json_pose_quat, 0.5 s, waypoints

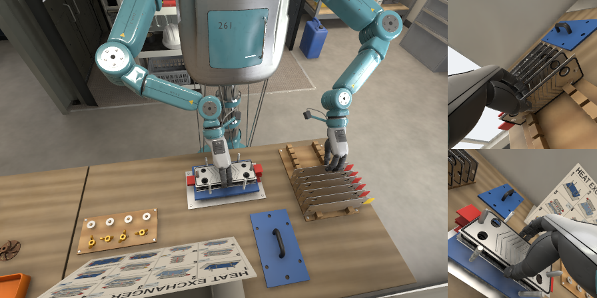R 485 -100 89, 0 5 -100, 100 2 0, 71, tips 15 4 125, 24 90 126, 7 90 125. L 501 264 78, 13 0 -99, -99 -1 -13, 6, tips 15 -40 125, 24 -61 125, 6 -60 125. Base. Camera 885 -176 733, -61 11 -79, 16 99 2
{"right": {"position": [0.485, -0.100, 0.089], "rotation": [0.019, -0.700, -0.714, -0.019], "gripper": 0.071, "thumb": [0.015, 0.004, 0.125], "index": [0.024, 0.090, 0.126], "middle": [0.007, 0.090, 0.125]}, "left": {"position": [0.501, 0.264, 0.078], "rotation": [0.046, -0.708, 0.704, -0.046], "gripper": 0.006, "thumb": [0.015, -0.040, 0.125], "index": [0.024, -0.061, 0.125], "middle": [0.006, -0.060, 0.125]}, "base": [0.000, 0.000, 0.000]}

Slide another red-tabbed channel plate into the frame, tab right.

{"right": {"position": [0.485, -0.100, 0.076], "rotation": [0.019, -0.700, -0.714, -0.020], "gripper": 0.056, "thumb": [0.016, 0.022, 0.124], "index": [0.023, 0.081, 0.126], "middle": [0.007, 0.082, 0.124]}, "left": {"position": [0.502, 0.264, 0.079], "rotation": [0.041, -0.708, 0.704, -0.040], "gripper": 0.000, "thumb": [0.017, -0.058, 0.117], "index": [0.023, -0.051, 0.122], "middle": [0.006, -0.050, 0.121]}}
